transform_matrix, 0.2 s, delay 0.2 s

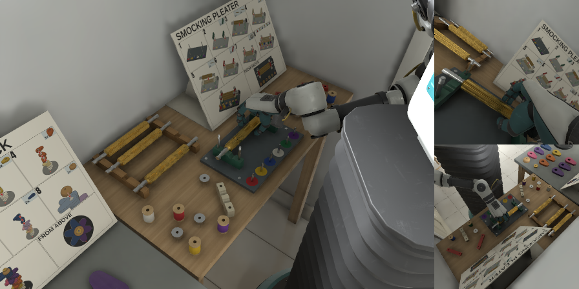R 271 -390 43, 16 -13 -98, 76 -62 21, 36, tips 15 21 124, 23 72 126, 7 72 125, -10 40 66, -21 39 59. Base. Camera 412 418 789, -4 -70 -71, -100 3 3
matrix: 0.631 0.758 0.163 0.271 0.776 -0.617 -0.131 -0.390 0.002 0.209 -0.978 0.043; gripper: 0.036; thumb: 0.015 0.021 0.124; index: 0.023 0.072 0.126; middle: 0.007 0.072 0.125; ring: -0.010 0.040 0.066; little: -0.021 0.039 0.059
base: 0.000 0.000 0.000

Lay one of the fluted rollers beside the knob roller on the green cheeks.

matrix: 0.631 0.758 0.163 0.269 0.776 -0.617 -0.131 -0.387 0.002 0.209 -0.978 0.067; little: -0.021 0.039 0.060
